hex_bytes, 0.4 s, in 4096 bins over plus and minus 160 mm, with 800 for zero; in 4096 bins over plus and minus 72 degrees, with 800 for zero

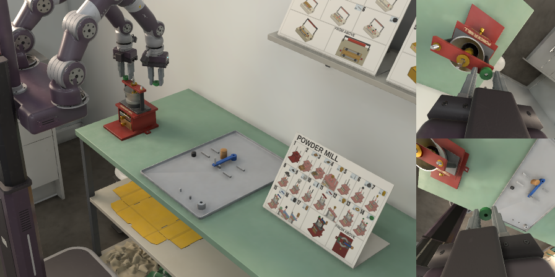R -200 1128 2271, 0 100 1, 98 0 -21, 28. L -348 1211 2502, 0 100 -1, -86 0 52, 38. Base. Camera 2276, 0 52 85, 100 0 0

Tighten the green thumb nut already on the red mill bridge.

97B6C58B78047FC71EFE99AC9E364580B833666989800800800
